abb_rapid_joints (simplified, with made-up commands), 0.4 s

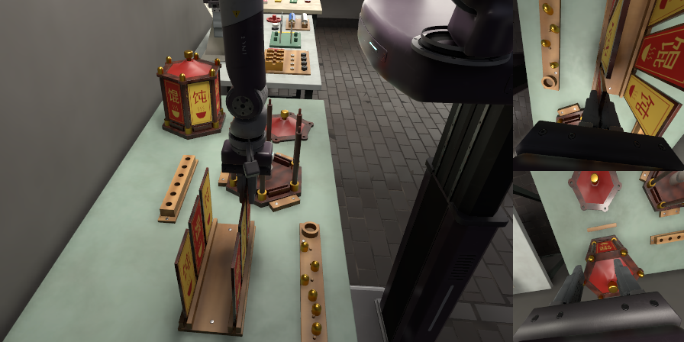R joints 30 56 5 76 0 42 -28, 497 -436 319, 1 0 -100, 3 100 0, 55. L joints -9 57 33 94 0 -3 -83, 372 139 143, 0 0 -100, 100 -3 0, 9. Torso joints 981. Base. Camera 324 734 646, 4 -80 -59, -100 -6 1
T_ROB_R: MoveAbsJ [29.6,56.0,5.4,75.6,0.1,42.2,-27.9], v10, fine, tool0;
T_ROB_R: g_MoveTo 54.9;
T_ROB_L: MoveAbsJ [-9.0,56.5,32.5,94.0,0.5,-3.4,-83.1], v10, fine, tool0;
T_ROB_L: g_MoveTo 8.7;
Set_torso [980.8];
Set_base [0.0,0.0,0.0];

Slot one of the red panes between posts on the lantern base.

T_ROB_R: MoveAbsJ [29.6,56.0,5.5,75.7,0.1,42.2,-27.9], v10, fine, tool0;
T_ROB_L: MoveAbsJ [-9.0,51.7,32.4,97.8,1.0,-2.3,-83.6], v80, fine, tool0;
T_ROB_L: g_MoveTo 5.8;
Set_base [-0.1,0.2,0.0];
